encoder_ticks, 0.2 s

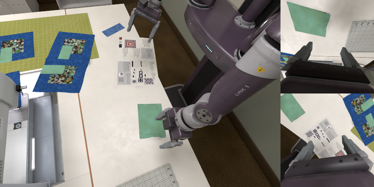R joints -8 -1 37 122 108 7 30, 391 -116 243, 37 17 -91, 74 -65 18, 94. L joints 24 26 33 105 -89 -11 54, 439 309 153, 33 -7 -94, 22 98 0, 94. Torso joints 758. Camera 602 391 676, -23 -43 -87, -94 32 9
1958,2037,2474,3441,3277,2129,2391,94,2322,2348,2424,3238,1040,1918,2659,94,758

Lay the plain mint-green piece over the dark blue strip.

done
